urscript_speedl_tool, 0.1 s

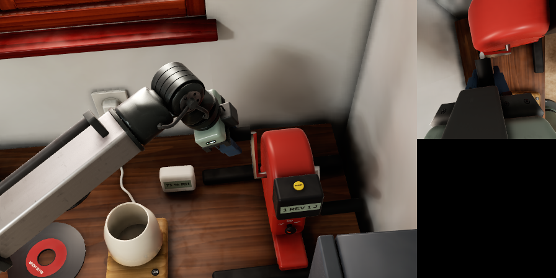R -7 728 573, 36 91 22, 9 20 -98, 33. Camera 972, -6 78 62, 100 7 0

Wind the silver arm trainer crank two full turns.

speedl(in_tool([-0.078, -0.059, 0.187, 0.00, 0.00, 0.00]), a=5)
rq_move(178)
